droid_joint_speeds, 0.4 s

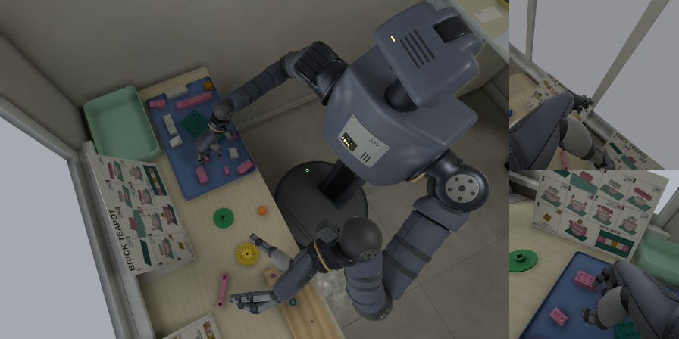R joints -28 33 18 117 44 -53 23, 393 -371 68, 10 33 -94, 96 -29 0, 25, tips 15 19 124, 15 74 125, 6 43 74, -10 40 66, -21 39 60. L joints 62 14 -26 123 26 -105 103, 552 50 542, 46 -75 -48, -84 -54 4, 96, tips 15 12 123, 21 -106 124, 4 -106 125, -13 -107 122, -28 -104 102. Torso joints 751. Base. Camera 558 85 1160, -23 -27 -93, -76 65 0

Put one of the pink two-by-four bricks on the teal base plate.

[0.30, 0.06, -0.15, -0.37, 0.30, 0.11, -0.12, 0.74, 0.000, 0.000, 0.000, 0.000, 0.000, 0.000, 0.000, 0.000, 0.000, 0.000, 0.000, 0.000, 0.000, 0.000, 0.000, 0.00, 0.00, 0.00, 0.00, 0.00, 0.00, 0.00, 0.00, 0.000, 0.000, 0.000, 0.000, 0.000, 0.000, 0.000, 0.000, 0.000, 0.000, 0.000, 0.000, 0.000, 0.000, 0.000, 0.000, 0.000, 0.000, 0.000]
